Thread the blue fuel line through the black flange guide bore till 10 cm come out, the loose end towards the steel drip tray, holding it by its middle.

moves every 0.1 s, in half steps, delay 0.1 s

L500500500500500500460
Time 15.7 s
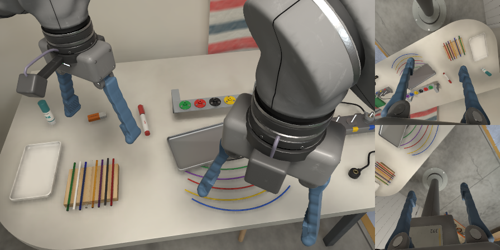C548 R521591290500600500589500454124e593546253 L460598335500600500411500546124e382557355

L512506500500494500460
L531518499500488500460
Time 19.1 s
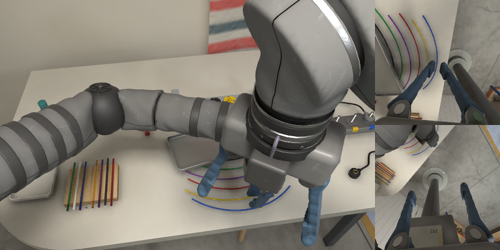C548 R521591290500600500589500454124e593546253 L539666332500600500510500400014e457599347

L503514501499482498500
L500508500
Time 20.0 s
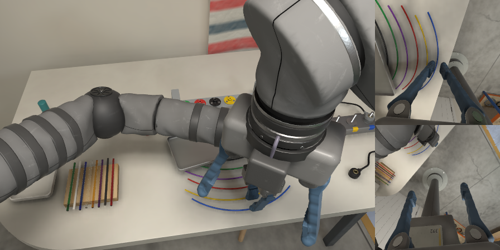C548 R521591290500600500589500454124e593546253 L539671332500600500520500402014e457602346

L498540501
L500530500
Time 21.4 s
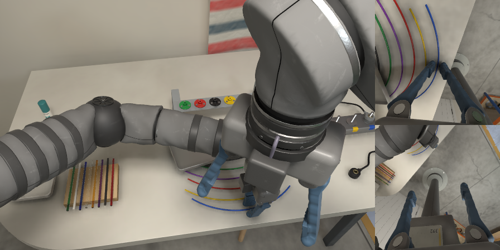C548 R521591290500600500589500454124e593546253 L539679332500600500520500402014e456606345

hold
L500506500500500500495
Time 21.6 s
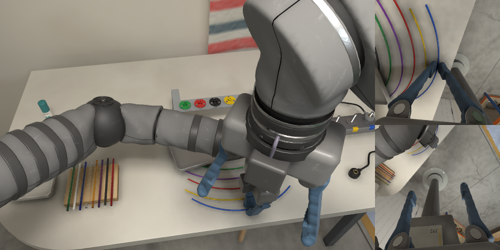C548 R521591290500600500589500454124e593546253 L539679332500600500520500402003e456606345

hold
hold
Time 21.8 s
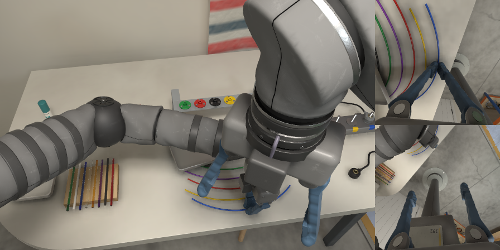C548 R521591290500600500589500454124e593546253 L539679332500600500520500402000e456607345

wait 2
L499494503
L499480506
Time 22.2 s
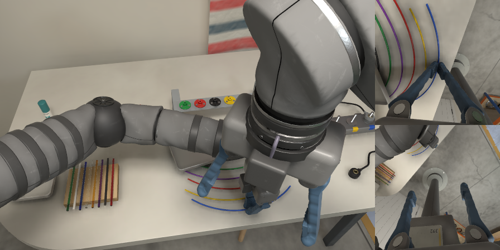C548 R521591290500600500589500454124e593546253 L539679332500600500520500402000e456607345

L499450513
L500420522501502497500
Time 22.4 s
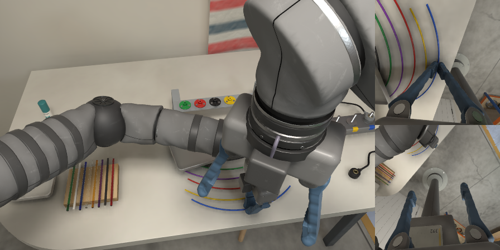C548 R521591290500600500589500454124e593546253 L539678333500600500520500402000e456605345

L500394529502504492500
L499378534502508489500e471440533
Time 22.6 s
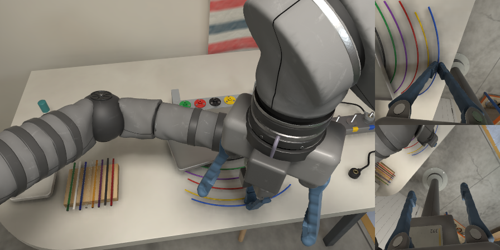C548 R521591290500600500589500454124e593546253 L539673334501600500519500402000e456603346

L498368537502510484500
L499366542502512482500
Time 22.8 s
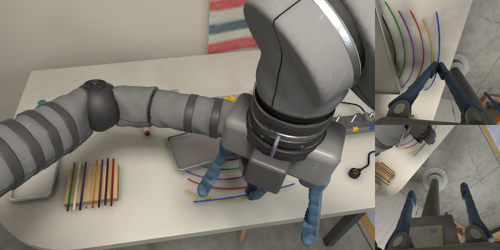C548 R521591290500600500589500454124e593546253 L539664337504600501518500402000e454598349

L500366550503512479500
L501370557502512477500
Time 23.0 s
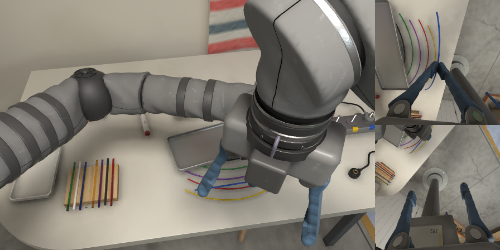C548 R521591290500600500589500454124e593546253 L538653340509600501515500401000e450593352

L501374567501514476500
L501380574502514474500
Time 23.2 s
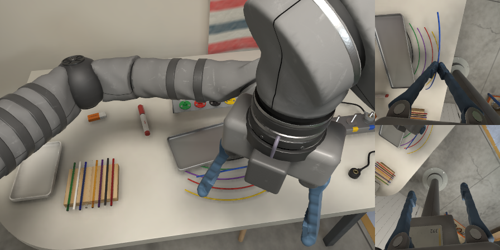C548 R521591290500600500589500454124e593546253 L538642344515599502511500401000e447588355

L498386585501516473500e448466520
L499394594501516473500
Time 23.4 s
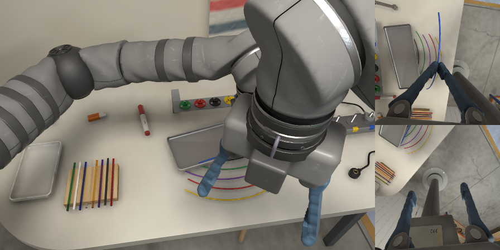C548 R521591290500600500589500454124e593546253 L539632350522598501507500400000e442583357

L500404605500516471500
L498414614499516469500
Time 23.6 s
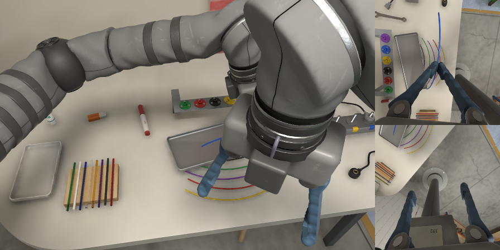C548 R521591290500600500589500454124e593546253 L538623357529596501503500400000e438581358

L495428620498518468500
L494440626500518467500
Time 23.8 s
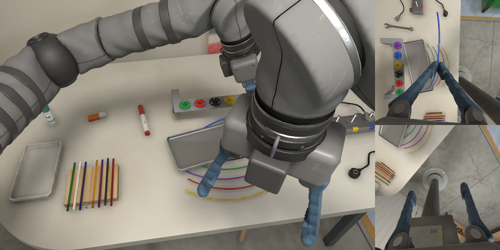C548 R521591290500600500589500454124e593546253 L539616366537593499498500400000e435579359

L490456631499518465500
L487470630497520463500
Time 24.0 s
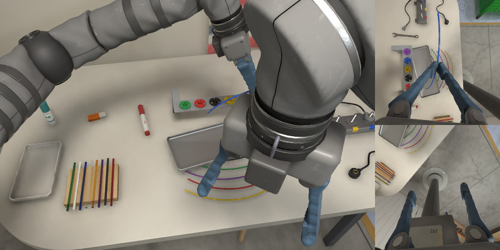C548 R521591290500600500589500454124e593546253 L538610376545589496493499400000e432579360

L481488620495520463500
L477500604495520463500
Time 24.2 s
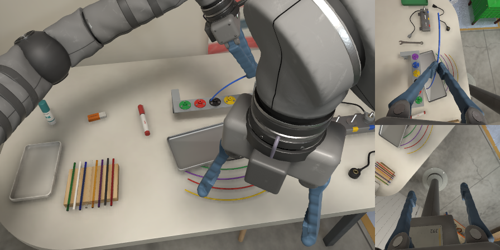C548 R521591290500600500589500454124e593546253 L537607387553584492487499401000e430579360

L477510578495516467500
L477514553497512473500
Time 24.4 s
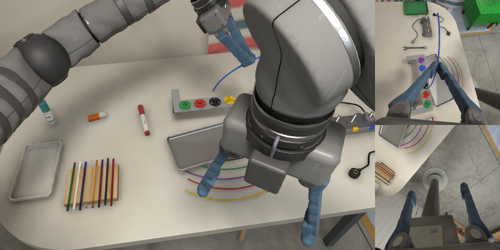C548 R521591290500600500589500454124e593546253 L536607396561578487481499402000e429581360

L482514531498508479500
L487510516498506487500
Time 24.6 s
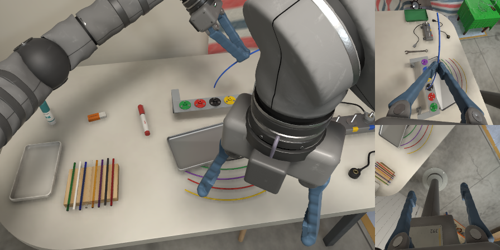C548 R521591290500600500589500454124e593546253 L534608401566573484477499403000e428583360

L493508507
hold
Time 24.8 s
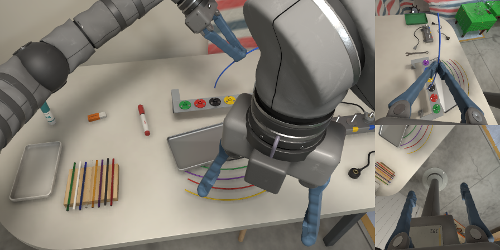C548 R521591290500600500589500454124e593546253 L532609403569570482475500403000e427585360

hold
hold
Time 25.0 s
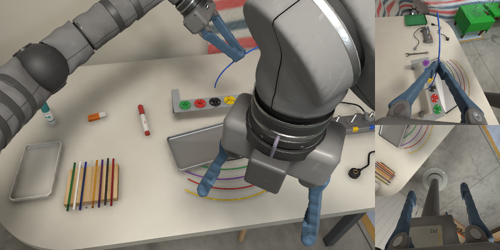C548 R521591290500600500589500454124e593546253 L532609403570569481474500403000e427586360

hold
hold
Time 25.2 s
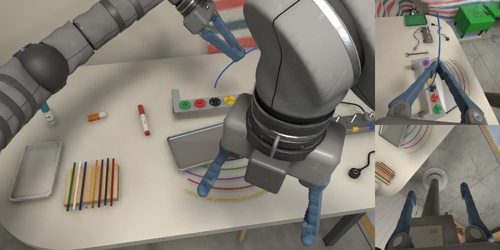C548 R521591290500600500589500454124e593546253 L532609403570569481474500403000e427586360

hold
hold
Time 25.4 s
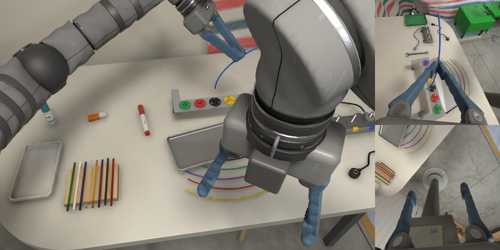C548 R521591290500600500589500454124e593546253 L532609403570569481474500403000e427586360

hold
hold
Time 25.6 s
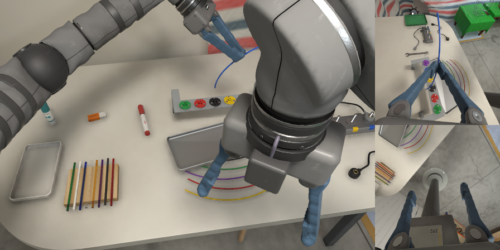C548 R521591290500600500589500454124e593546253 L532609403570569481474500403000e427586360

hold
L500498500496498498500
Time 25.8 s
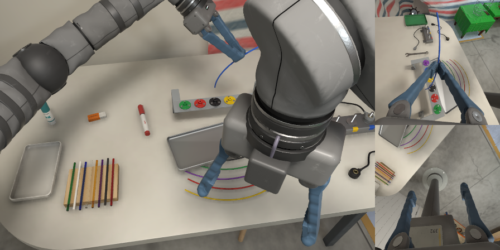C548 R521591290500600500589500454124e593546253 L532609403570569481474500403000e427586360

L499498503492496498500
L499498506483492497500
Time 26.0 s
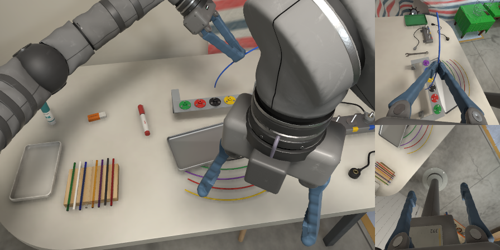C548 R521591290500600500589500454124e593546253 L532609403570569481474500403000e427586360

L499498506478490495500
L499498510475488495500
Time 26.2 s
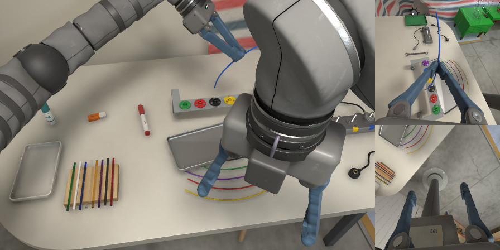C548 R521591290500600500589500454124e593546253 L532609403571567480476496403000e427586360

L497502514473486496500
L498506518473486496500
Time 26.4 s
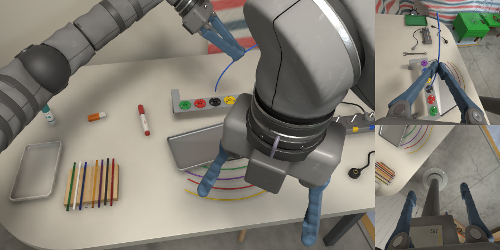C548 R521591290500600500589500454124e593546253 L532609404573565478479490403000e428586360

L497510521472486494500
L497512524475488495500
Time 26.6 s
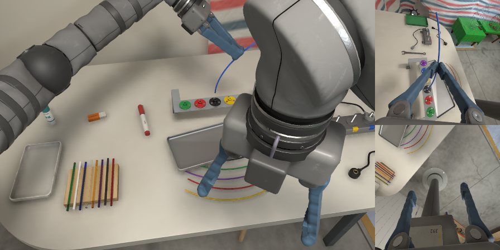C548 R521591290500600500589500454124e593546253 L532609405574562476483483403000e429586360

L495514525480488494500
L496510519485492495500
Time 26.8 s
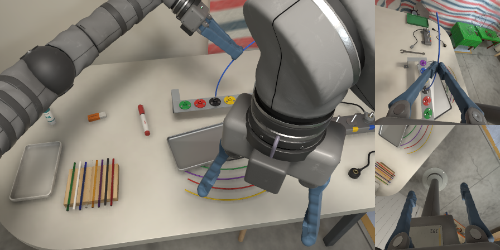C548 R521591290500600500589500454124e593546253 L531610407576559474486476404000e431587360

L497508514489494498500
hold
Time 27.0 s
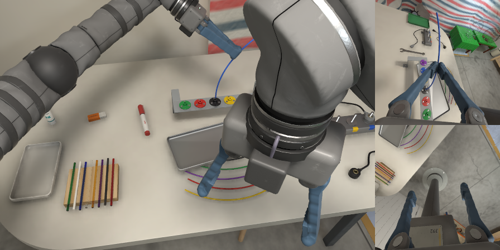C548 R521591290500600500589500454124e593546253 L531611409578557473488471405000e432587359

hold
hold
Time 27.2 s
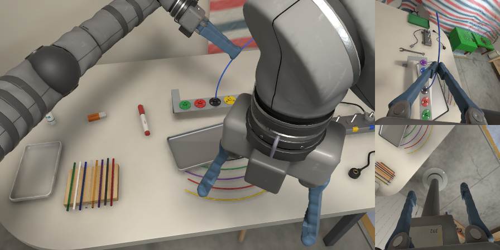C548 R521591290500600500589500454124e593546253 L531612410578556472489469406000e433586359

hold
hold
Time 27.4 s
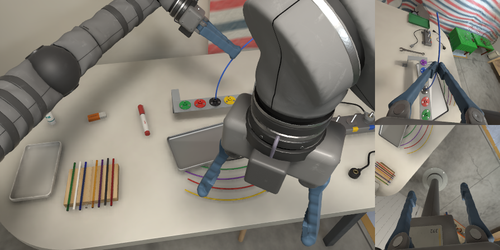C548 R521591290500600500589500454124e593546253 L531612410578556472489468406000e433586359

hold
hold
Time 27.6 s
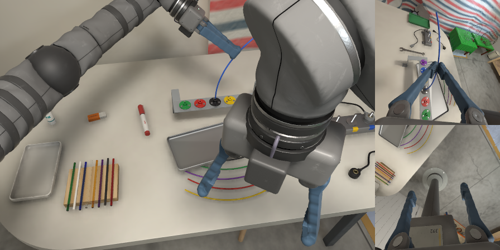C548 R521591290500600500589500454124e593546253 L531612410578556473489468406000e433586359

hold
hold
